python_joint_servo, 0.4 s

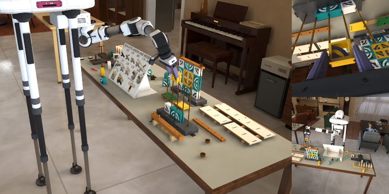R joints 42 108 101 64 94 95 76, 514 -613 295, 44 1 -90, -1 100 0, 53. Torso joints 683. Base. Camera -381 -1891 883, 45 79 -43, 87 -49 2
arm.servo_j([0.742, 1.892, 1.765, 1.110, 1.644, 1.666, 1.329])
arm.gripper.move(0.053)
torso.move(0.683)
base.move(0.000, 0.000, 0.000)

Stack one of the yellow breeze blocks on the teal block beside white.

arm.servo_j([0.740, 1.878, 1.773, 1.119, 1.652, 1.654, 1.318])
arm.gripper.move(0.044)
